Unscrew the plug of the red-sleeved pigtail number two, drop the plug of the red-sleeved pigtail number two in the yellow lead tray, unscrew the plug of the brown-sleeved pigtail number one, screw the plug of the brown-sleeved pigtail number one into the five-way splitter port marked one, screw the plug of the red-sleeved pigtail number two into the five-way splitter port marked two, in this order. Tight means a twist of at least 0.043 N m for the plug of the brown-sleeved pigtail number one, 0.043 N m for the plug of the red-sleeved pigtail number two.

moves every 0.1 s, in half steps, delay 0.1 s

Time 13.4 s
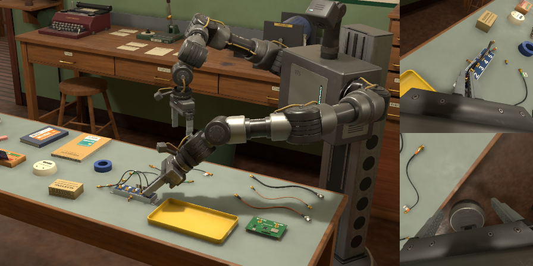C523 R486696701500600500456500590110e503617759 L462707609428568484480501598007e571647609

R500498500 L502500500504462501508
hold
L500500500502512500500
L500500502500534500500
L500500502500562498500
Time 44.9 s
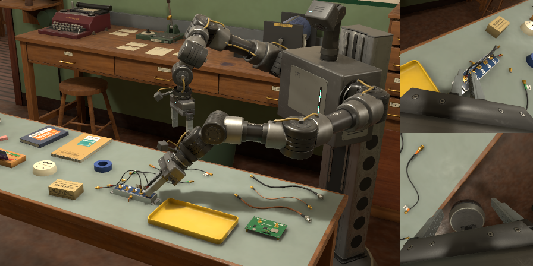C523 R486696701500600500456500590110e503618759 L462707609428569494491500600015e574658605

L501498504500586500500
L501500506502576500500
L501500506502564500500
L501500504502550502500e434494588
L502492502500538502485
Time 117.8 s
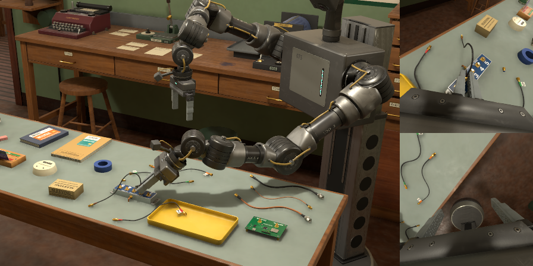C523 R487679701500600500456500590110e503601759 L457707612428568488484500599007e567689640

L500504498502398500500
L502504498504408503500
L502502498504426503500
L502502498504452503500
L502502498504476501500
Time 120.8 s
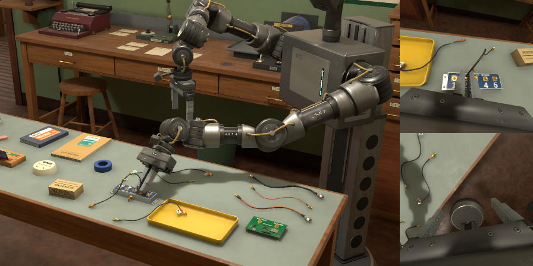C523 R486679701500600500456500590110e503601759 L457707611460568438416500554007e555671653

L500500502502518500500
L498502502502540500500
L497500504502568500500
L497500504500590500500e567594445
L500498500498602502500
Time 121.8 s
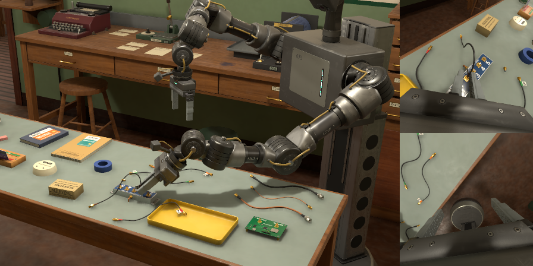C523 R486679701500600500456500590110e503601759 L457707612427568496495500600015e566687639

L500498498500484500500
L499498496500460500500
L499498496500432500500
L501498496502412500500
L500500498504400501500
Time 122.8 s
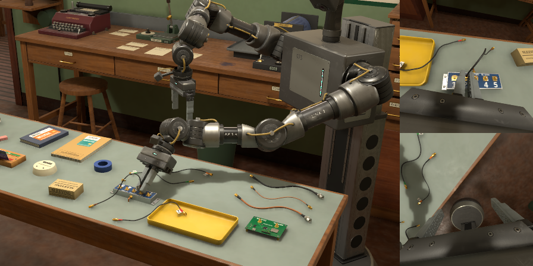C523 R486679701500600500456500590110e503601759 L458707611460568438416500554007e555671653

L498500500502518500500
L498500502502540500500
L495502503502568500500
L497500505500590500500
R500500500 L498498500498602502500e552568466
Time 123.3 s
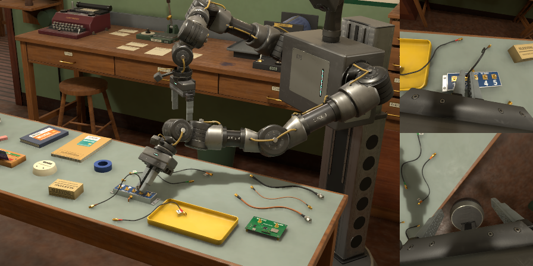C523 R486679700500600500456500590110e503601759 L457707612448569450430499571014e561682646

L500496498497600504500
L502500500500586502500
R500500500 L501502506500564502485
L498498508500538502500
L500498500500512500500
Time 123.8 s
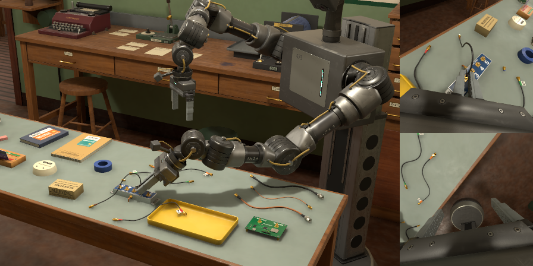C523 R486679700500600500456500590110e503601759 L457707612427568497495500600008e566687640

L500498498500484500500
L501498496500460500500
L499498496500432500500
L501498496502412500500
L500500498504400501500
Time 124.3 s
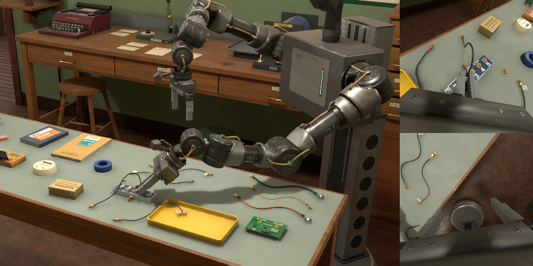C523 R486679701500600500456500590110e503601759 L457707612429568483478501597007e567690642

L502502498505400503500
L502502498504416503500
L502500498502438502500
L502500498502466500500
hold
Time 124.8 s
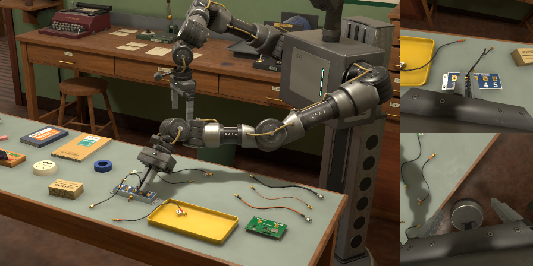C523 R486679701500600500456500590110e503601759 L457707611458568439418500557007e556674651

hold
hold
hold
L500500500500500500510
L500500500500504500508
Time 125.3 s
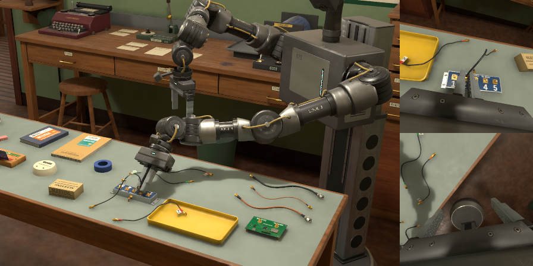C523 R486679701500600500456500590110e503601759 L458707611461568438415500552007e554670654

L500500502502518500500
L500502502502538500500
L497502504500568500500
L498500502498590500500
L498496500498602502500
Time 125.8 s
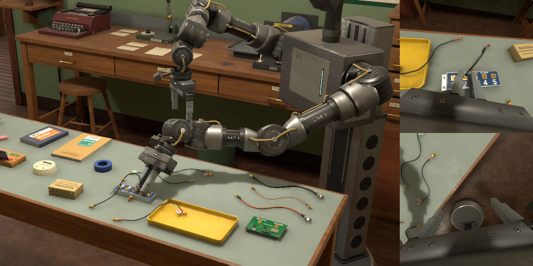C523 R486679701500600500456500590110e503601759 L457707612444569453436500576015e564686644

L500496500500602502500
L500498502500586502500
L499500506500564502485e489468473
L498498508502536502500
L501498504502512500500
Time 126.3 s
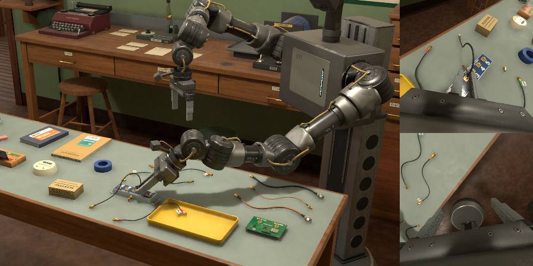C523 R486679701500600500456500590110e503601759 L457707612427568499499501600010e566686640

L500498498502484500500
L501498496500460500500
L501498496500432500500
L501498496502412500500
L500500498504402501500
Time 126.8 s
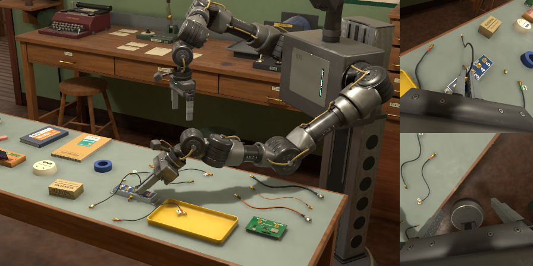C523 R486679701500600500456500590110e503601759 L457707612431568477469501595007e567690642

L502502498504402501500
L502500498504416503500
L502500498504438503510
L502500500504466503508
L502500500502490500500
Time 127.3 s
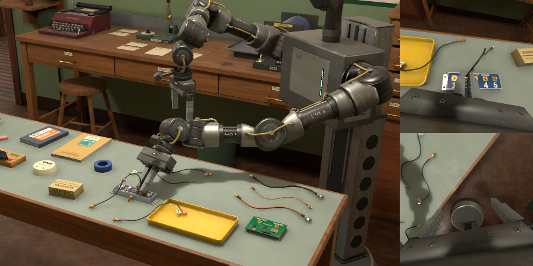C523 R486679701500600500456500590110e503601759 L458707611460568438416500554007e554671654

L500500502502518500500
L498500502502540500500
L497502504502568500500
L497500504500590500500
L498498500498602502500
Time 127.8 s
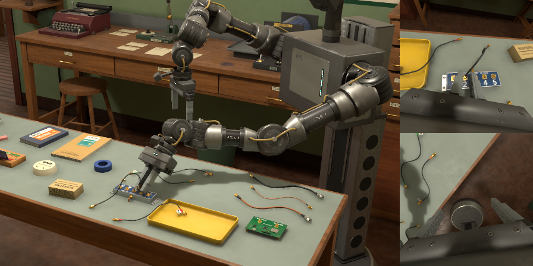C523 R486679701500600500456500590110e503601759 L457707612448569449430499571015e561681647

L500496498498602502500
R500500500 L500500502500586502500
L501500506500564502485
L498500508502536502500
L499500504502512500500
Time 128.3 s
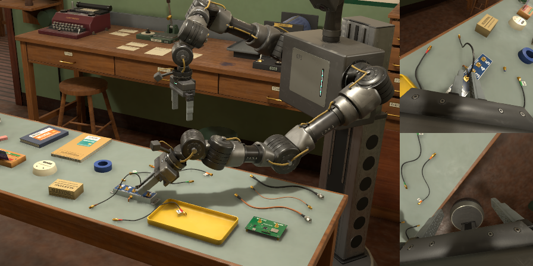C523 R486679701500600500456500590110e503601759 L457707612427568497496500600015e566688642

L500500498502484500500
L501500496500460498500
L499500496500432500500
L501500496502412500500
L500502498504400501500
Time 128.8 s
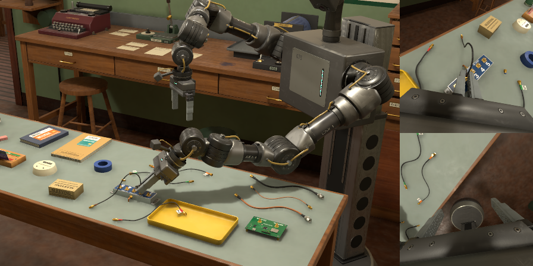C523 R487679701500600500456500590110e503601759 L457707612430568477470501595007e567690644

L500504498506400501500
L502502498504418503500
L502502498502438502510
L502502498502466500508
L500502500504490501500
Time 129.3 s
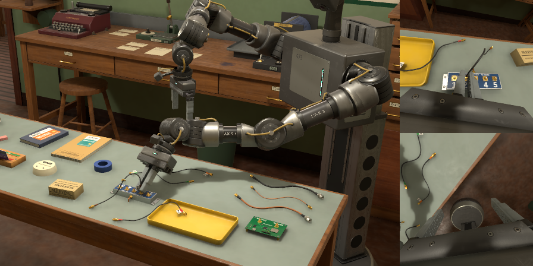C523 R486679701500600500456500590110e503601759 L458706611458568439418500557008e556673653

L500500500502518500500
R502498498 L500500502502540500500
L497502504500568500500e565602434
L495500503500590500500
L498496500498600502500
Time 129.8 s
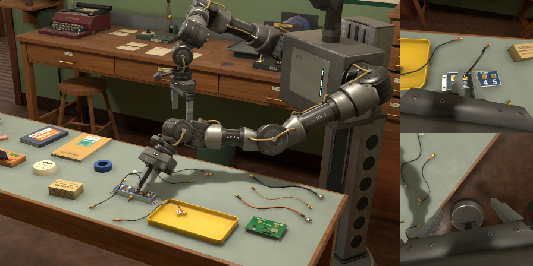C523 R486679701500600500456500590110e503601759 L457707612444569453436500577015e564686645

L500496498500600502500
R500500502 L502498502500586502500
L501500506502564502485
L498500508502536502500
L499500506502512500500
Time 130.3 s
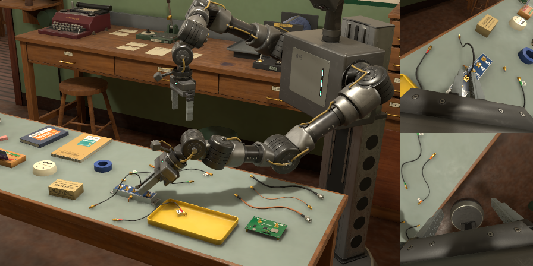C523 R486679701500600500456500590110e503601759 L457707612427568496495500600015e566688642

L500500502500486500500
L499498496500462500500
L499498496500432500500
L499500496502410500500
L500500498502398500500
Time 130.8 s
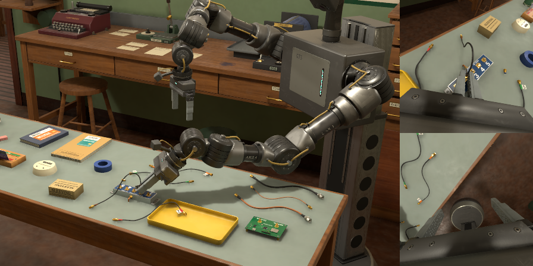C523 R486679701500600500456500590110e503601759 L457707612429568484478500598007e567690644

L500502498504400501500
L500502498504418503500
L500500498504438503500
L502500498504466503500
hold
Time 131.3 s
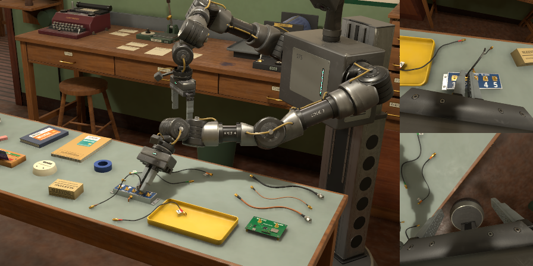C523 R487679701500600500456500590110e503601759 L458707611458568439418500557007e555673653

hold
R502498498
hold
L500500500500500500510
L500500500500500500508
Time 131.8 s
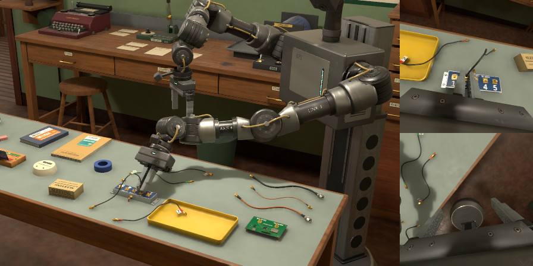C523 R486679701500600500456500590110e503601759 L458707611461568438415499552007e554670655

L500500500500510500500
L498500502500528500500
L498502502500554500500
L498502502500580500500
L498498500500598500500
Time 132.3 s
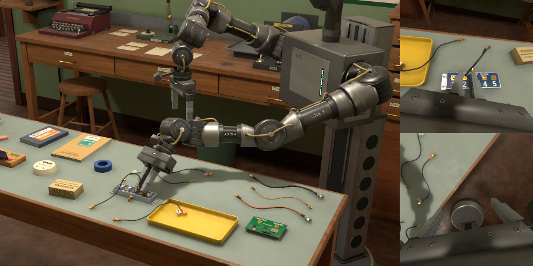C523 R486679701500600500456500590110e503601759 L457707612448569449430499571015e562684647

L500496500498604502500
R500500502 L500496500497594504500e510506482
L501500504500574502500
L499500504502550502485
L499498506
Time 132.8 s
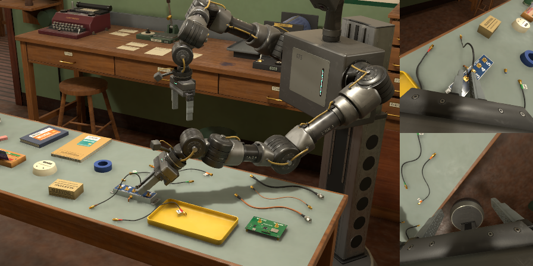C523 R486679701500600500456500590110e503601759 L457707612427568497496500600015e565687642

L499498504500498500500
L500498498500472500500
L501498496500446500500
L501498496502420500500
L501498496504406501500
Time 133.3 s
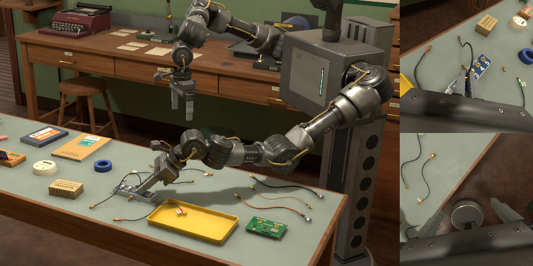C523 R486679701500600500456500590110e503601759 L457707612428568488484500599007e567690644

L500500498504402501500
L502500498504410503500
L502500498502426502500
L502500498504450503510
L502498498502476500508
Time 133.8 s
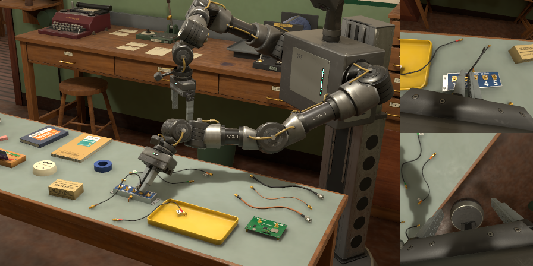C523 R486679701500600500456500590110e503601759 L457707611455568442421500561007e557675652

L500500500502502500500
L498500502502526500500
L497504504502550500500
L497500504500574500500
L498500502500592500500
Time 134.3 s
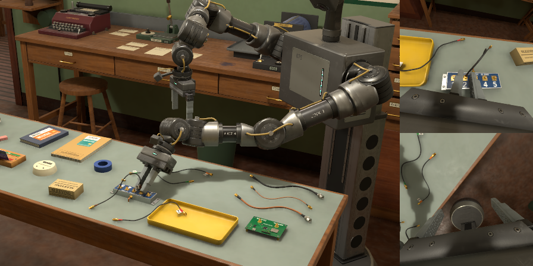C523 R486679701500600500456500590110e503601759 L457707612452569445424499565015e558678651

L500496498498602502500
L500496498500596502500
L502500502500580502500
L498500508502556502485
L498500508502530502500
